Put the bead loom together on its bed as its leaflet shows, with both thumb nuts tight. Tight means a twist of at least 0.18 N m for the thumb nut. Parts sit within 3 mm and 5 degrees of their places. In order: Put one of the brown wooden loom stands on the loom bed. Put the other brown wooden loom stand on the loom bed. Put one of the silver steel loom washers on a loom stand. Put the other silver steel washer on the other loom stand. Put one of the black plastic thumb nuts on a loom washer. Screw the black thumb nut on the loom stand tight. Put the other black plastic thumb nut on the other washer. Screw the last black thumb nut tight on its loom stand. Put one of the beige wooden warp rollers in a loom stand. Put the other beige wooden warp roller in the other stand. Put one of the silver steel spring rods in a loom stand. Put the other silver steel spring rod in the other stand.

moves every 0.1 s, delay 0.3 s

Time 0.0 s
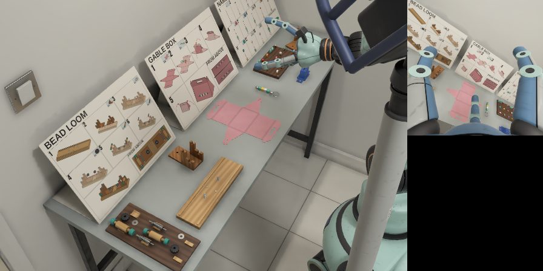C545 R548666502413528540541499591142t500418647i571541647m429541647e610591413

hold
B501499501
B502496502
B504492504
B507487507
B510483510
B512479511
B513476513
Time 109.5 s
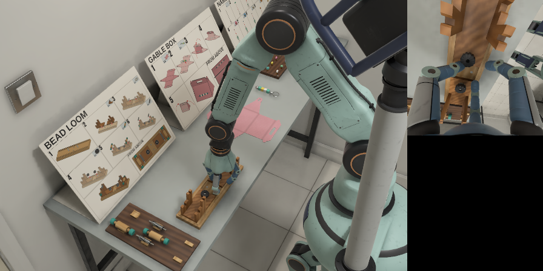C545 R514758458500600500571500430044t500470646i526515646m474515646e545615448

R518500475t500511498
R500500470t500512497
R479500478t500505498
R473500496500500500500t500499500
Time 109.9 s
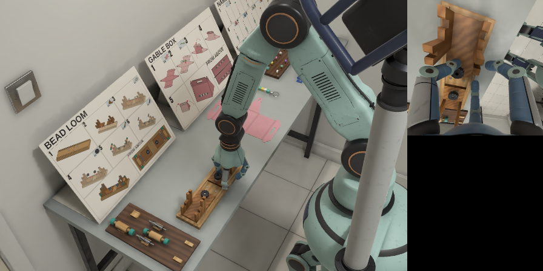C545 R521758462499600499571500429049t500462648i526515646m474515646e548613451

R479500515t500497501
R492501523
R504501522
R517500517t500498500
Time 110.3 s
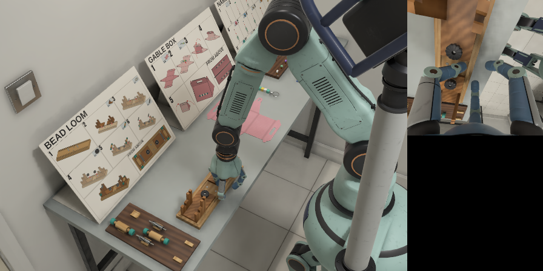C545 R517758453500600500571500429042t500473646i526515646m474515646e545614446

R528500508
R527501492t500507498
R519501475t500510498
R501500470t500511498
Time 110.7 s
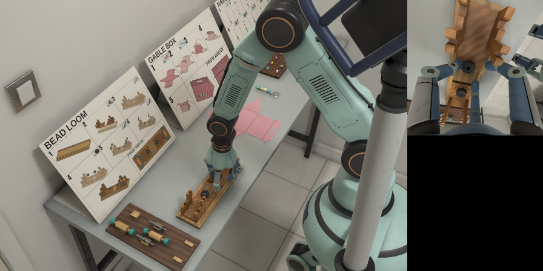C545 R516758462499600500571500430048t500464648i526515646m474515646e546614451

R479500477
R473501495t500500501
R479501514
R492500524t500497500
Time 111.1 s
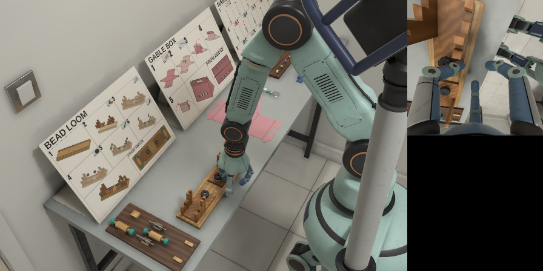C545 R523758455499600500570500429043t500471646i526515646m474515646e547613447

R504500523
R517500516
R527500507
R527500492t500507499
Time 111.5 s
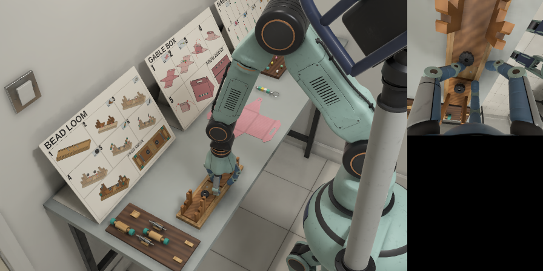C545 R514758458499600500571500429043t500471647i526515646m474515646e545615448

R519500475t500511498
R501500470t500512498
R479500476t500508498
R473501495t500500501
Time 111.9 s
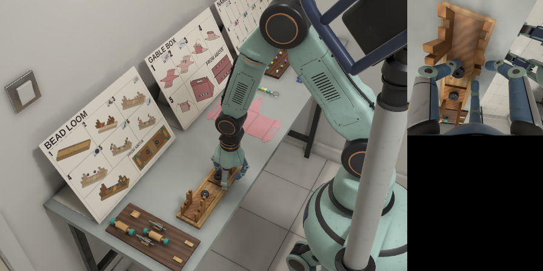C545 R522758461499600500570500429050t500462648i526515646m474515646e548613451

R479501515t500497501
R491500524
R504500522
R517501516
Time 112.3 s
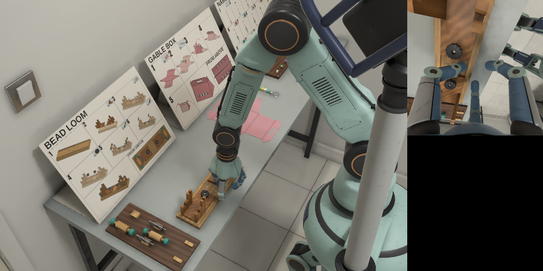C545 R517758453500600500571500429042t500473646i526515646m474515646e545614446

R528500508
R528500492t500507498
R519500475t500510498
R509500472t500511497
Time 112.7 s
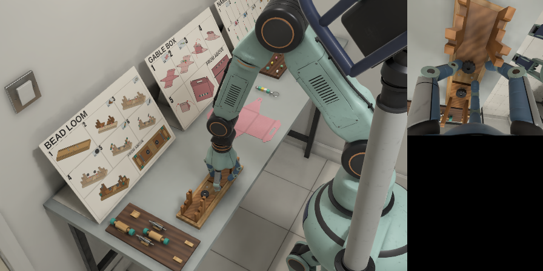C545 R516758462499600500571500429048t500464648i526515646m474515646e546615451

R502500484
Rt500500501
Rt500498501
Rt500497501
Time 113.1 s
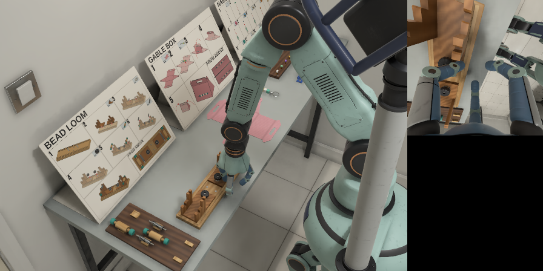C545 R524758455500600500570500429044t500471646i526515646m474515646e548613448

hold
hold
hold
R485500495
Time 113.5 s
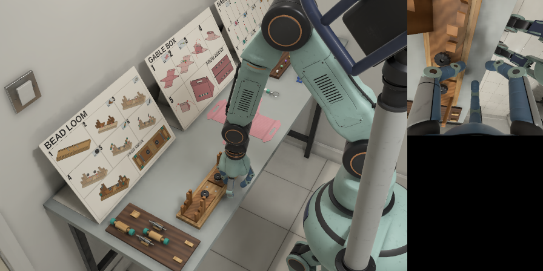C545 R524758454500600500570500429043t500471647i526515646m474515646e548612447

R471500493
R474501505
R484501520
R498500525
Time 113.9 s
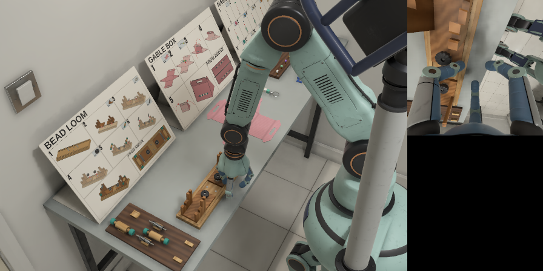C545 R522758453500600500570500429044t500470647i526515646m474515646e547613447

R510500520
R523500511
R528500500t500506499
R524501483t500510498
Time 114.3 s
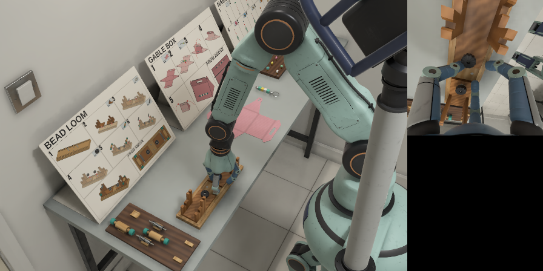C545 R514758459499600500571500429046t500468647i526515646m474515646e545615449

R512501470t500512497
R488500472t500510497
R472500486500499499500t500501500
R471501508t500498501
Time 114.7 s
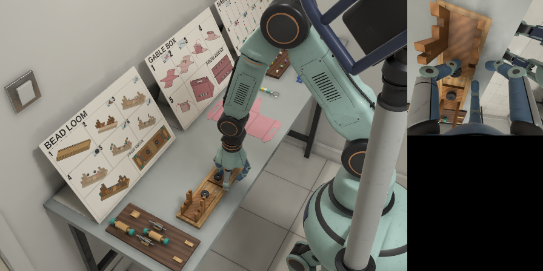C545 R522758461499600500570500429049t500462648i526515646m474515646e548613450

R481501523t500497501
R499500520
R515500511
R522500508
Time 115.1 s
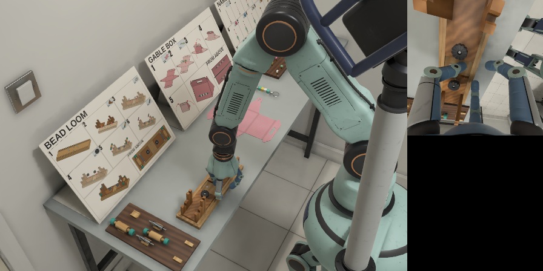C545 R515758454500600500571500429043t500472646i526515646m474515646e544615446

R526500507
R525501491t500511498
R517501474t500513497
R494500470t500515497
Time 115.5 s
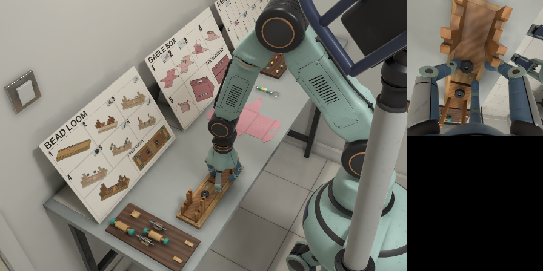C545 R516758460500600500571500430049t500462648i526515646m474515646e546615450

R470500478t500510498
R469501503t500499500
R480501522t500496501
R499500521
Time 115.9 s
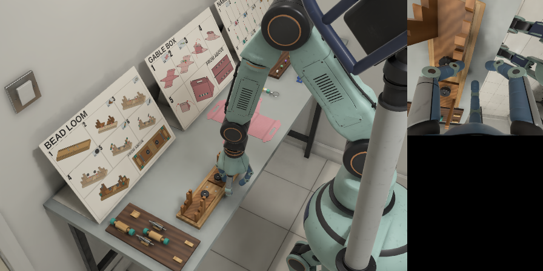C545 R522758455500600500570500429043t500472646i526515646m474515646e547613447

R515500511
R523500508
R525500511
R514500511500504499500t500511498
